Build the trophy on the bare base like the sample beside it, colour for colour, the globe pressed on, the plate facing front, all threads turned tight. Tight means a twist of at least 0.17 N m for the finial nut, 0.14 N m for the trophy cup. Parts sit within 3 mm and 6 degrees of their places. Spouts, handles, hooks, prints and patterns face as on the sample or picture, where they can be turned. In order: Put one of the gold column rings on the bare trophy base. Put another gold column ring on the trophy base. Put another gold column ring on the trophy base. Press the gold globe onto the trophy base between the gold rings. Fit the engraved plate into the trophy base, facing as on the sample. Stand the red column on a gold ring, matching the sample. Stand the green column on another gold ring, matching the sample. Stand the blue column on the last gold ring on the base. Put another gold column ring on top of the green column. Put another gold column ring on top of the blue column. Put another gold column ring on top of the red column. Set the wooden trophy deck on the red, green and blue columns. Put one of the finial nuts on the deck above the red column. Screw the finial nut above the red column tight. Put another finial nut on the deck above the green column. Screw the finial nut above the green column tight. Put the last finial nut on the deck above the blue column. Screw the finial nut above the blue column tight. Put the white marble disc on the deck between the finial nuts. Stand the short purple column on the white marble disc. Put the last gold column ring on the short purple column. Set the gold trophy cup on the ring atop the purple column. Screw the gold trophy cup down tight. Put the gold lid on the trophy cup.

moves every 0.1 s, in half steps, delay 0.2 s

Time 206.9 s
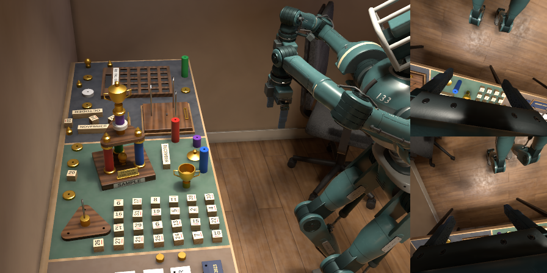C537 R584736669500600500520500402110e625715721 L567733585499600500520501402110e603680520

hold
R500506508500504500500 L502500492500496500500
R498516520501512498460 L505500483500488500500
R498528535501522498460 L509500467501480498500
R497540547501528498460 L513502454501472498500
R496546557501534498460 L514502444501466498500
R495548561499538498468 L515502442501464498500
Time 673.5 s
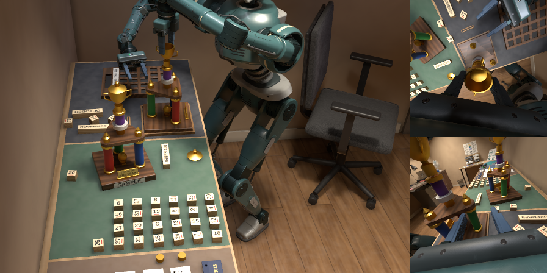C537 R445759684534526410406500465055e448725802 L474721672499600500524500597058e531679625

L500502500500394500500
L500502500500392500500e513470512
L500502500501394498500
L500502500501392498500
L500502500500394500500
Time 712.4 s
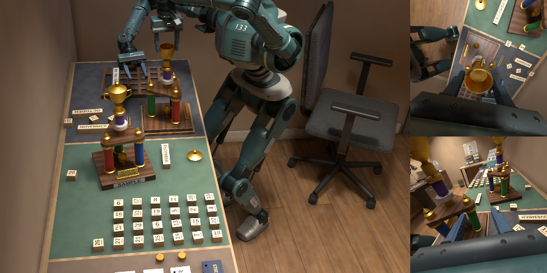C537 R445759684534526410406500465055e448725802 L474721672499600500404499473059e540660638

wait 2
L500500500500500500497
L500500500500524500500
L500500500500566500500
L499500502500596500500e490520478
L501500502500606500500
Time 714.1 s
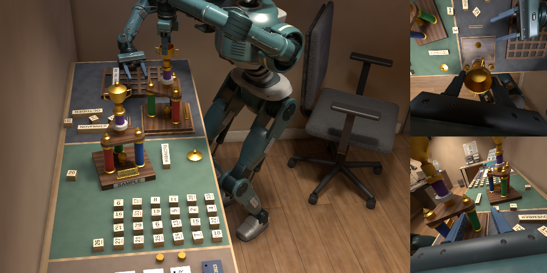C537 R445759684534526410406500465055e448724802 L474721672499600500541500591058e533675626

L502498501500608500500
L502498501500608500500
L502498501500582500500
L502498501500540500500
hold
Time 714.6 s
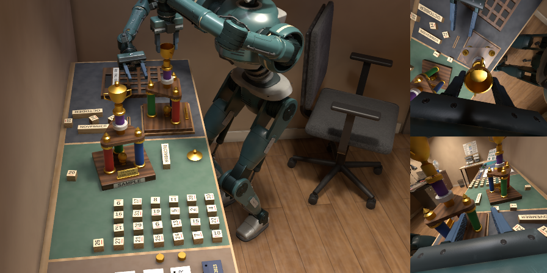C537 R445759684534526410406500465055e448724802 L474722672499600500595501532058e530682624

hold
L500498500500500500509
hold
hold
hold
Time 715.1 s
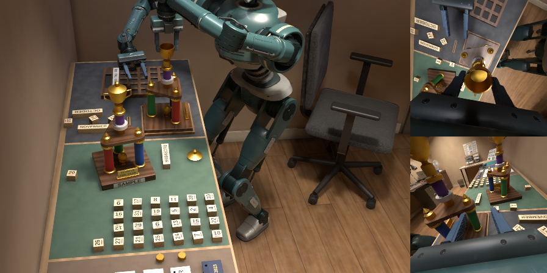C537 R445759684534526410406500465055e448724802 L474721672499600500596501527066e530683624

L500498500500496500500
L500486500500484500500
L500474500500466500500
L500480500501434498500e511472512
L502492501501404498500
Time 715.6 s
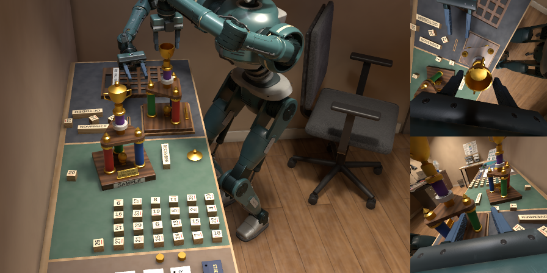C537 R445759684534526410406500465055e448724802 L474718673499600500590501544067e530681625

L500498500500392500500
L500500500500390500500
L500500500500390500500
L500500500500388500500
L500500500500388500500
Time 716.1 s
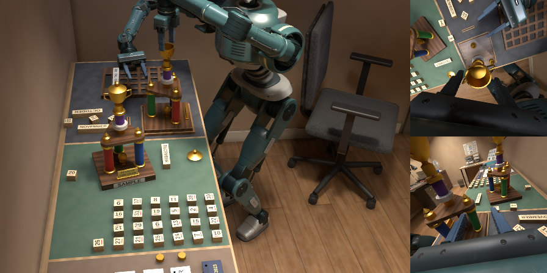C537 R445759684534526410406500465055e448725802 L474717672499600501522500597067e533674628

L500500500500388500500e516468517
L500500500500390500500
L500500500500390500500
L501500498501390498500
L501500498501388498500
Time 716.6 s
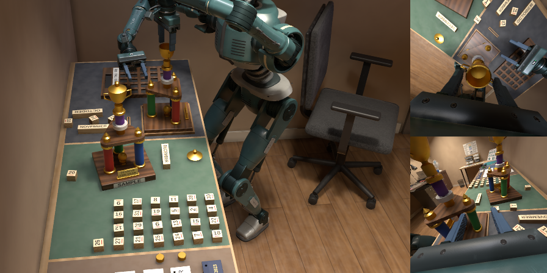C537 R445759684534526410406500465055e448725802 L474717673499600501428499570067e537666632

L500500500500388500500
L500502500498394499500e515468529
L500516500500418500500
L500528500500448500500
L501522498500476500500
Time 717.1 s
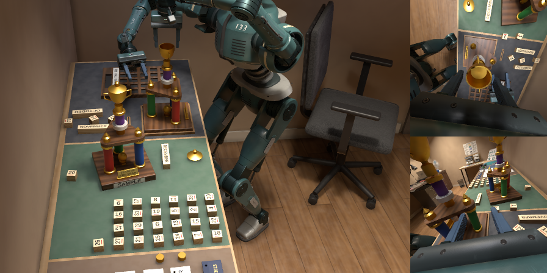C537 R445759684534526410406500465055e448724802 L474719673499600500401499483067e541659638

L500506500500492500500
L500500500
L500500500500500500497
hold
L500500500500502500497
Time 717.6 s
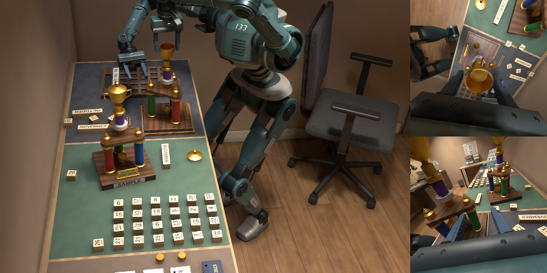C537 R445759684534526410406500465055e448724802 L474721672499600500404499472064e541659638

hold
L500500500500500500497
hold
L500500500500500500497
hold
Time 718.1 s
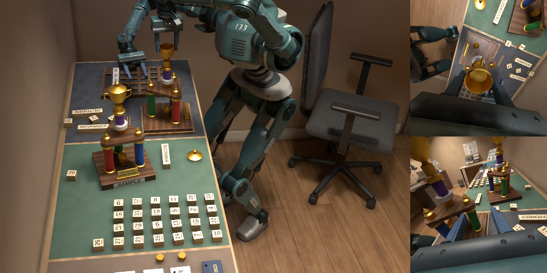C537 R445759684534526410406500465055e448724802 L474721672499600500404499473058e541659638

L500500500500508500500
L500500500500544500500
L500500500500582500500
L500500500500602500500
L501500502500608500500
L501500502500606500500
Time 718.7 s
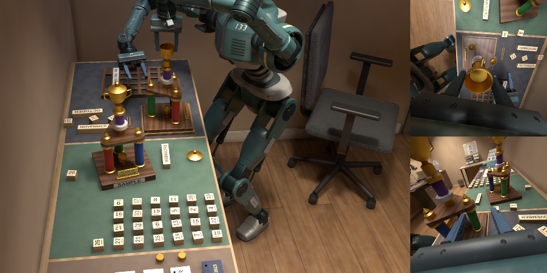C537 R445759684534526410406500465055e448724802 L474721672499600500403499522058e539663634

L501500502502606501500
L502500501502606501500e490526483
L502500501500606500500
L502500501500606500500
L502500501500606500500
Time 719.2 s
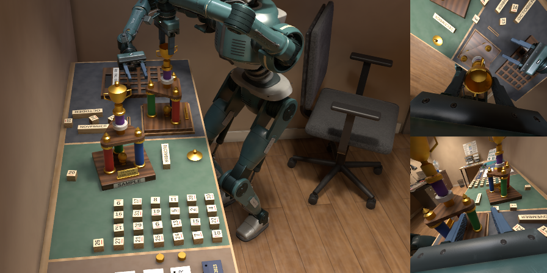C537 R445759684534526410406500465055e448725802 L474722672499600500474500596058e535670629

L502500501500608500500
L502500501500608500500
L502500501500606500500
L502500501500606500500e490520493
L502500501500606500500
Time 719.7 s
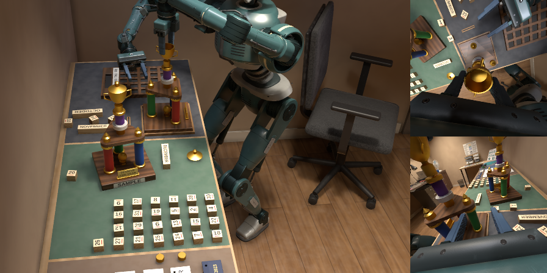C537 R445759684534526410406500465055e448725802 L474722672499600500558500581058e532678625

L502500501500600500500
L502498501500564500500
hold
hold
hold
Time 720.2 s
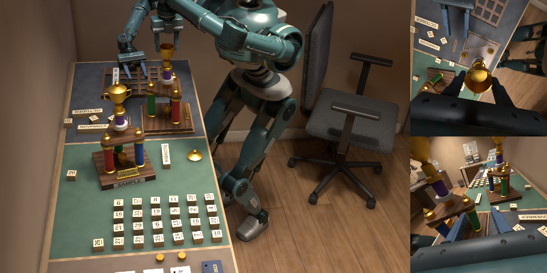C537 R445759684534526410406500465055e448724802 L474722672499600500596501527058e530682624

L500498500500500500509
hold
hold
hold
L500494500500490500500
L500478500500476500500
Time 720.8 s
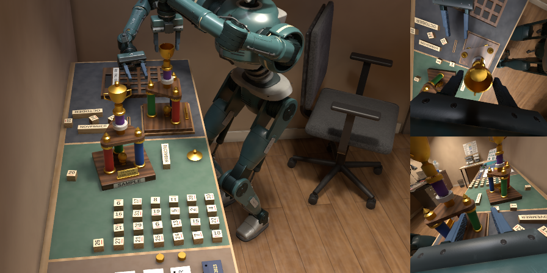C537 R445759684534526410406500465055e448724802 L474721672499600500596501527067e530682624

L500474500501450498500
L502484501501418498500
L500498500500396500500
L500500500500388500500e516470509
L500500500500388500500
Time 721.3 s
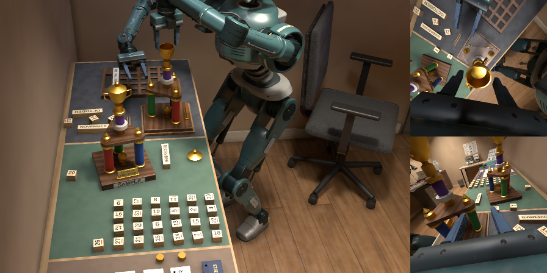C537 R445759684534526410406500465055e448724802 L474718672499600500567500574067e532677626

L500500500500390500500
L500500500500390500500
L500500500500388500500
L500500500500388500500e515468519
L500500500501388498500
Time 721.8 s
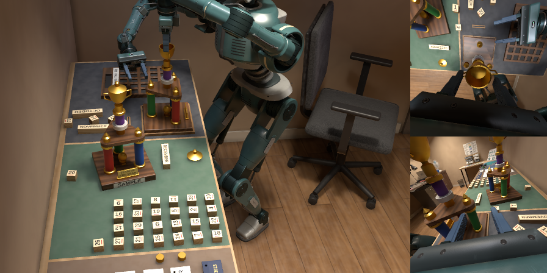C537 R445759683534526410406500465055e448724802 L474718672499600501482499598067e535670629

L500500500501388498500
L500500500500390500500
L501500498498388499500
L501500498498388499500
L500508500500406500500
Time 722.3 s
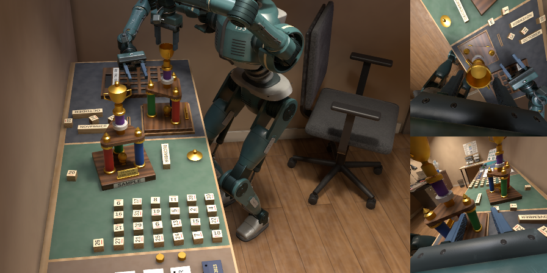C537 R445759684534526410406500465055e448724802 L474718672499600501406499535067e539662635

L500522500500434500500
L500526500500462500500
hold
L500502500
L500500500500500500500
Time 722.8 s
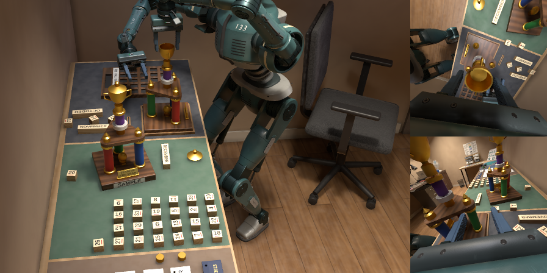C537 R445759684534526410406500465055e448724802 L474722673499600500404499472067e541659638

L500500500500500500497
hold
hold
L500500500500500500497
hold
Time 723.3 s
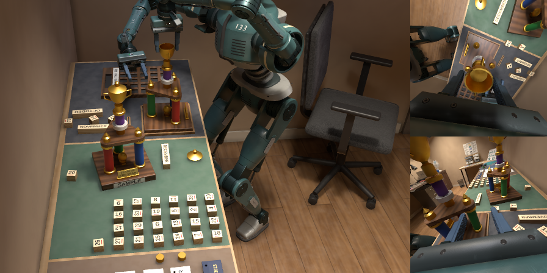C537 R445759684534526410406500465055e448724802 L474722673499600500404499472064e541659638

L500500500500500500497
hold
L500500500500500500497
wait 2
L500500500500524500500
L500500500500566500500e494512486
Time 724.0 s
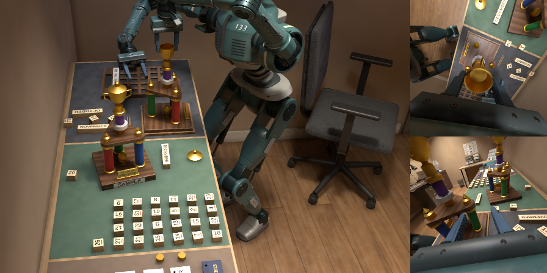C537 R445759684534526410406500465055e448724802 L474722673499600500404499472058e541659638

L500500500500596500500
L500500500500606500500
L500500500500606500500
L500500500500608500500
L500500500500608500500
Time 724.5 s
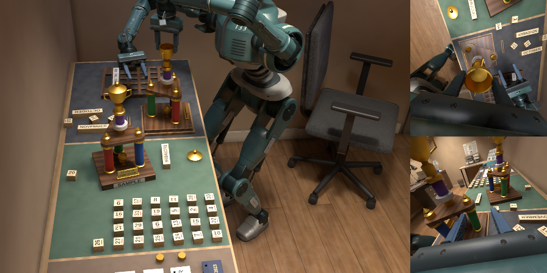C537 R445759684534526410406500465055e448724802 L474722672499600500413499550058e538665633

L500500500502606501500
L500500500502606501500
L500500500500606500500e489524488
L500500500500606500500
L500500500500608500500
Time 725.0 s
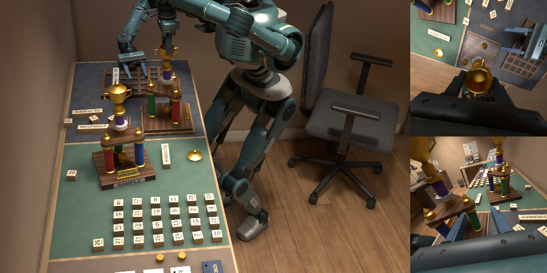C537 R445759683534526410406500465055e448724802 L474722672499600500503500600058e534673628

L501500502500608500500
L501500502500606500500
L501500502502608501500
L501500502502606501500e491520493
L499500502500584500500
